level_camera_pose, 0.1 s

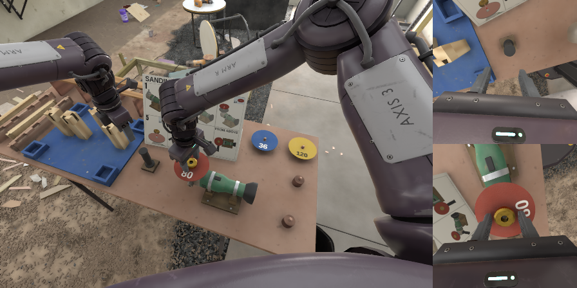R -83 544 334, 0 100 0, -52 1 -85, 49. L -301 495 417, 0 100 0, 74 0 -67, 52. Base. Camera 723, 0 80 60, 100 0 0
R479636333500600500448501415049 L425624354500600500574500433052 B500500500

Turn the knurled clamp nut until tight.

R479636333500600500492500400049
